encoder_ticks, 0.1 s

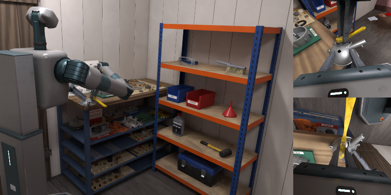R joints 64 6 -62 88 -109 92 -3, 591 128 923, -4 36 -93, -96 23 14, 21. L joints 88 64 -116 127 -140 23 39, 558 189 906, 48 -60 -64, -78 -63 0, 58. Torso joints 715. Base. Camera -822 -1152 1470, 84 47 -28, 50 -86 4
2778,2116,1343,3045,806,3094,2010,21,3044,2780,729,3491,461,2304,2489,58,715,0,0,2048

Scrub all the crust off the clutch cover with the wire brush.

2769,2119,1337,3075,801,3095,2032,0,3042,2768,719,3482,468,2312,2485,58,714,0,0,2048
